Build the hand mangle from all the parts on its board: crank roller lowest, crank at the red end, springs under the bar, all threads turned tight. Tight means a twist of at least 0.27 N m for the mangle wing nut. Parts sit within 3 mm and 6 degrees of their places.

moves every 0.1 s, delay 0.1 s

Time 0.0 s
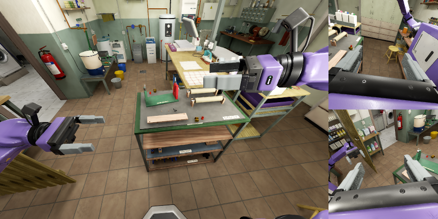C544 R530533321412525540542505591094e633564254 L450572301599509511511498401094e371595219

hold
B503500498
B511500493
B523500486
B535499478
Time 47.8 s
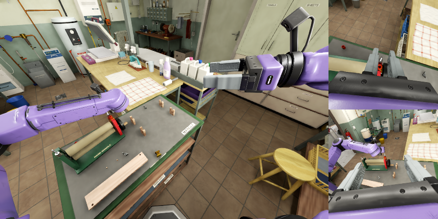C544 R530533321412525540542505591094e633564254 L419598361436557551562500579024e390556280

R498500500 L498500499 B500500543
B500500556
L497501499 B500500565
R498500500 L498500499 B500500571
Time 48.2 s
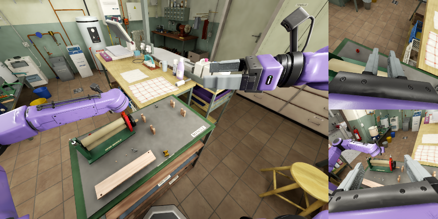C544 R530533321412525540542505591094e633564254 L419598361436558551562500579024e390556280

L499500499 B500500574
B500500574
B500500570
B500500564
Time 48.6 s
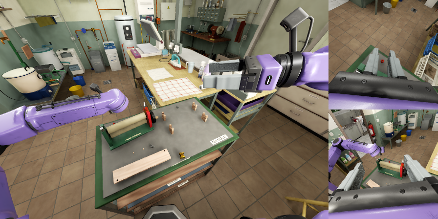C544 R530533321412525540542505591094e633564254 L419598361436558551562499579024e390556280

B500500555
B500500543
L501499500 B500500529
L502499501 B500500514
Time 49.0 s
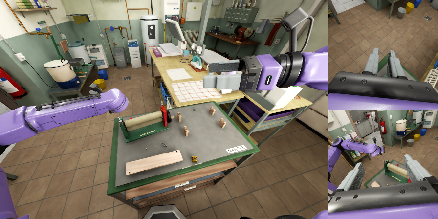C544 R530533321412525540542505591094e634564254 L419598361436558551562499579024e390556280

R503500499 L503499501
hold
hold
hold
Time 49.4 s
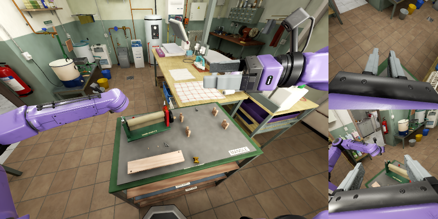C544 R530533321412525540542505591094e633564254 L419598361436558551562500579024e390556280

hold
hold
hold
hold
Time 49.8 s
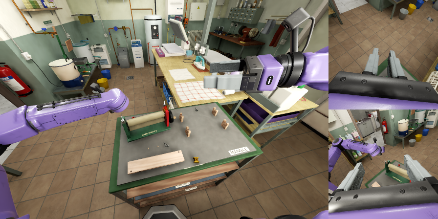C544 R530533321412525540542505591094e634564254 L419598361436558551562499579024e390556280

L502494500500503500528
L505489499500507500500
L514488497500514500500
L524492494500519500500
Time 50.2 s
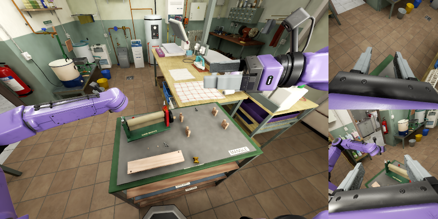C544 R530533321412525540542505591094e634564254 L421596361439558555567500574052e389556278

L534500491500523500500
L540508488500524500500
L544513487500525500500
L546516487500525500500
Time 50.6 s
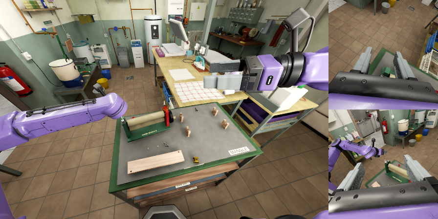C544 R530533321412525540542505591094e633564254 L433597358456557569584500554052e386558276

L546517486500525500500
L547516485500525500500
L547517485500526499500
L547517484500526499500
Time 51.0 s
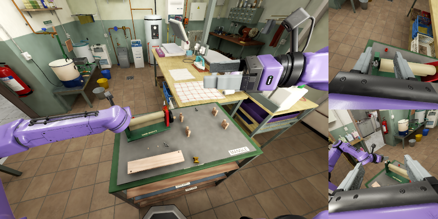C544 R530533321412525540542505591094e633564254 L449602353477557579596500528052e385562276

L547517484500526499500
L547517484500525500500
L547516484500525500500
L547517483500525500500
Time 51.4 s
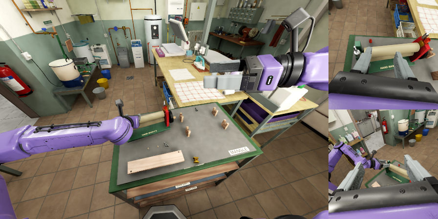C544 R530533321412525540542505591094e634564254 L465608348501557582600500499052e385566277

L547517483500526500500e502517505
L547517482500526499500e502516505
L546517482500526499500e505515506
L546517481500525499500e507512508
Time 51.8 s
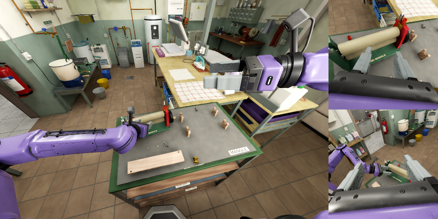C544 R530534321412525540542505591094e634565254 L480614342525557578595500470052e386570279

L546517481500525500500e507512509
L547517481500525500500
L547517480500526500500
L546517480500526500500
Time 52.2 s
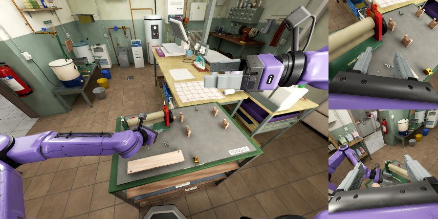C544 R530533321412525540542505591094e633564254 L496618336546557568583500444052e389573283

L545517480500526500500
L545517480500525500500
L545517480500525500500
L545517479500525500500
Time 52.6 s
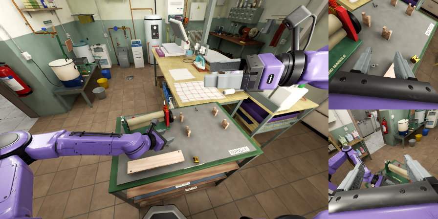C544 R530533321412525540542505591094e633564254 L511624329563557552564500423052e395576288

L544517479500526500500
L543517479500526500500
L543516480500525500500
L543517479500525500500
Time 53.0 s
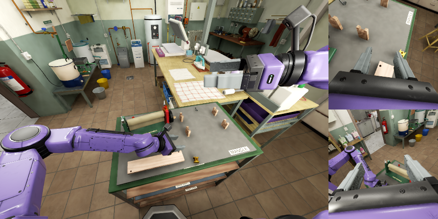C544 R530533321412525540542505591094e633564254 L526630322576557531538500408052e404575294

L543517478500525500500
L543517478500525500500
L540516480500524500500
L534516484500521500500
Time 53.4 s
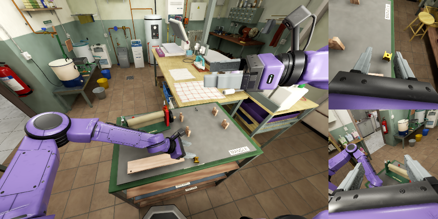C544 R530533321412525540542505591094e634564254 L541636314582557508510499400052e423563300

L523516491501516500500
L513515494500511500500
L505510496500507500500
hold
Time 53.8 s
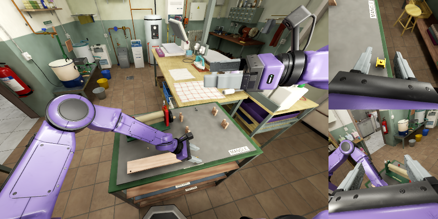C544 R530533321412525540542505591094e633564254 L546641312582557495495500400052e443551299

hold
L500500500
hold
hold
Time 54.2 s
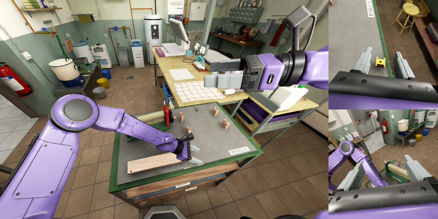C544 R530533321412525540542505591094e633564254 L547641312582557494493500400052e444550299

L500505501500499500500
L500512501500498500500
L501521500500497500500
L501527500
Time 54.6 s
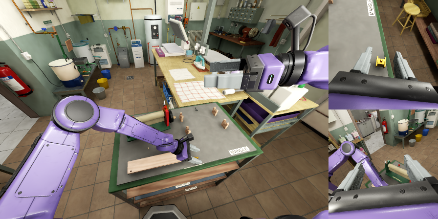C544 R530533321412525540542505591094e633564254 L547644312582557496495500400052e443555300

L501525500
L500519500500499500500
L500511500
hold
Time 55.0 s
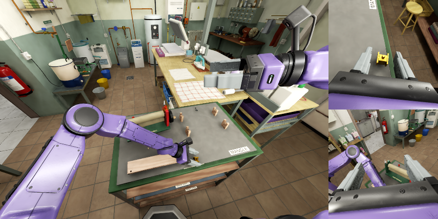C544 R530533321412525540542505591094e633564254 L547651312582557497496500400052e441563302

hold
L500500500500500500460
L500500500500500500460
L500500500500500500469
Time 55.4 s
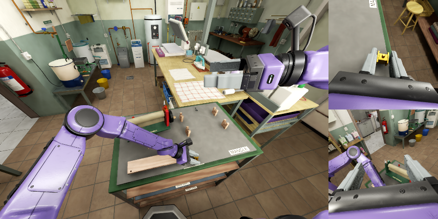C544 R530533321412525540542505591094e633564254 L547652312582557497497500400026e441564303

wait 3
L500490501500499500500
L498480503500497500500
L492466512500491499500
L483457523500485499500
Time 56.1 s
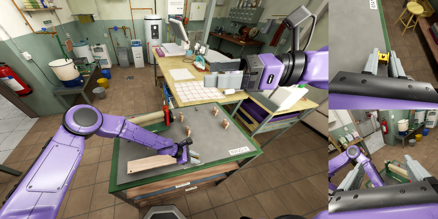C544 R530533321412525540542505591094e633564254 L547648313582558499499500400026e437562302

L471455535500479500500
L462457545500476500500
L457461549500475500500
L456462549500474500500
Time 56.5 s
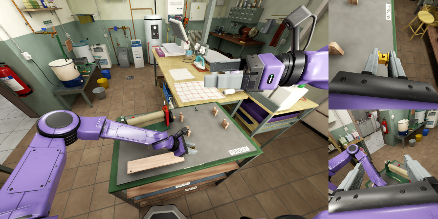C544 R530533321412525540542505591094e634564254 L538634324580558518522500402026e416570299

L456463546500474500500
L455463543501474500500
L453463540501475499500
L451463538501475499500
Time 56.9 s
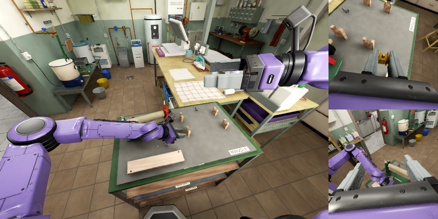C544 R530533321412525540542505591094e633564254 L522622339571558540549500413026e404569293

L450464535500475500500
L449463532500475500500
L448464529500474500500
L446463526500474500500
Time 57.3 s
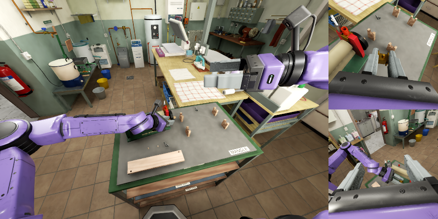C544 R530533321412525540542505591094e633564254 L506610351557557559572500430026e396564287

L444463522500474500500
L442463519500475500500
L441464514500475500500
L439465511500475500500
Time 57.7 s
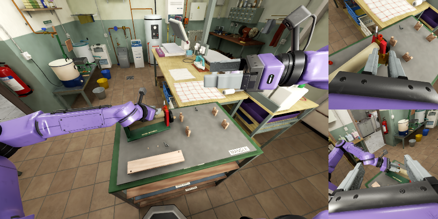C544 R530533321412525540542505591094e633564254 L487598358538557573589500454026e390558280

L437465506500475500500
L436467502500475501500
L437474499500474501500
L440484498500474500500e488494482
